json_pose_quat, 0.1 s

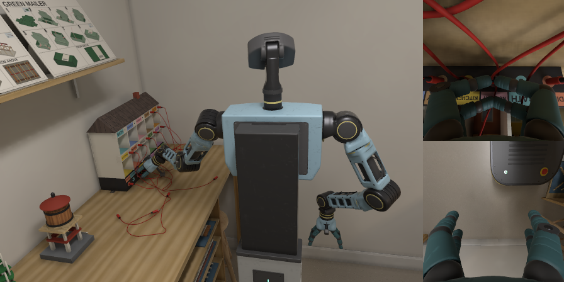R 265 -200 657, 0 0 -100, 0 100 0, 112, tips 19 -66 131, 19 66 131, -19 66 131, -19 -66 131. L 401 762 878, 1 80 -59, -100 2 0, 2, tips 19 8 108, 19 -10 109, -19 -4 108, -19 5 107. Base. Camera -1065 -129 1681, 89 28 -36, 27 -96 -8
{"right": {"position": [0.265, -0.200, 0.657], "rotation": [0.001, 0.000, -1.000, 0.000], "gripper": 0.112, "thumb": [0.019, -0.066, 0.131], "index": [0.019, 0.066, 0.131], "middle": [-0.019, 0.066, 0.131], "ring": [-0.019, -0.066, 0.131]}, "left": {"position": [0.401, 0.762, 0.878], "rotation": [0.322, -0.626, 0.636, 0.316], "gripper": 0.002, "thumb": [0.019, 0.008, 0.108], "index": [0.019, -0.010, 0.109], "middle": [-0.019, -0.004, 0.108], "ring": [-0.019, 0.005, 0.107]}, "base": [0.000, 0.000, 0.000]}

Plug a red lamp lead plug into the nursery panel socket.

{"right": {"rotation": [0.001, 0.000, -1.000, 0.001]}, "left": {"position": [0.400, 0.771, 0.878], "rotation": [0.335, -0.620, 0.630, 0.326], "gripper": 0.000, "thumb": [0.019, -0.008, 0.094], "index": [0.019, 0.013, 0.084], "middle": [-0.019, 0.016, 0.085], "ring": [-0.019, -0.015, 0.086]}}
